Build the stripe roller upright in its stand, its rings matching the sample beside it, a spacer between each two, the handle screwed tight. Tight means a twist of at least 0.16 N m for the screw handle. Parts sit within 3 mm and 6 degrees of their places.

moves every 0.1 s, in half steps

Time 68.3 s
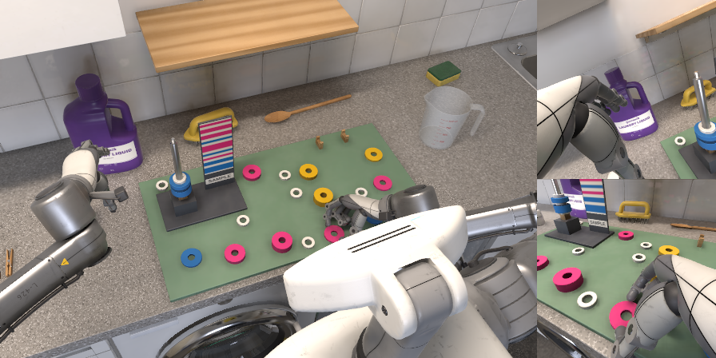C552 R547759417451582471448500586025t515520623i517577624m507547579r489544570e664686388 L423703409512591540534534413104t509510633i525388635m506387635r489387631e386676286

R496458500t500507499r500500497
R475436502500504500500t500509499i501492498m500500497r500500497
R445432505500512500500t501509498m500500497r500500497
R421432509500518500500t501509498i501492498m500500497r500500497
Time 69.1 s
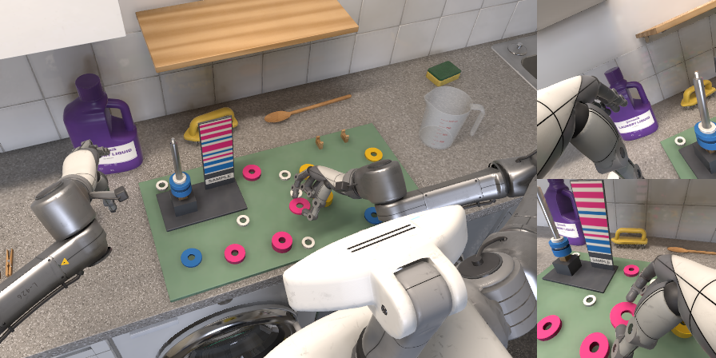C552 R521735421446582479465501594023t515522622i517575624m507547571r489545563e646683406 L423703409512591540535534413104t509510633i525388635m506387635r489387631e386676286

R406436511503520499500
R406436511502520501500
R408436512502520501500t500508499m500501498r500501499e382494553
R408432512502520501500e380480548
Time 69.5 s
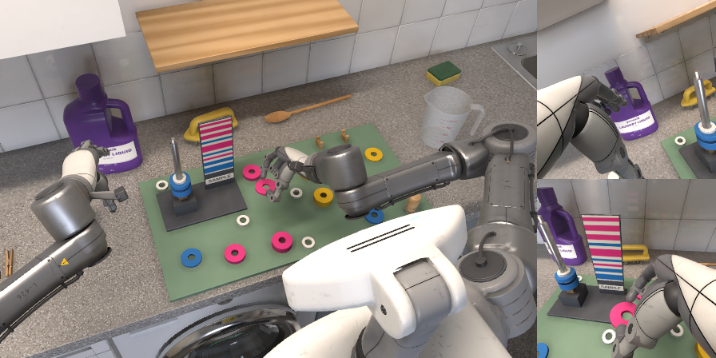C552 R504724424444582487477501597022t515522622i517575624m507547569r489546560e623684419 L423703409512591540535534413104t509510633i525388635m506387635r489387631e386676286

R410428508500520500500
R413426506500522500500
R414424504503522499500
R415424502503520499500e380458515
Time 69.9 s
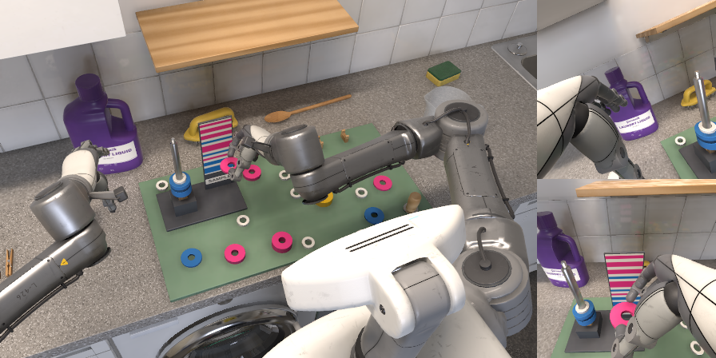C552 R482707427443582497494500600023t515522622i517575624m507548567r489546560e598678426 L422703409512591540535534413104t509510633i525388635m506387635r489387631e386676286

R415424502500520500500e380452506
R414436508500522500500e386456497
R409454519502522501500
R417476527502520501500
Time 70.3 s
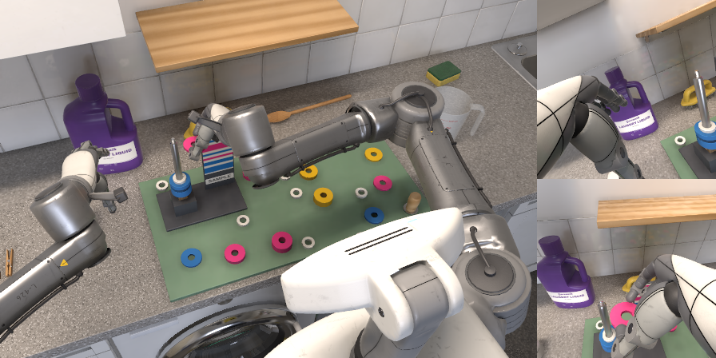C552 R463694430443582505510501600023t515522622i517575624m507548567r489546560e573669426 L422704409512591540535534413104t509510633i525388635m506387635r489387631e386676286

R434494528502514501500
R461506522502510501500
R489504510
hold
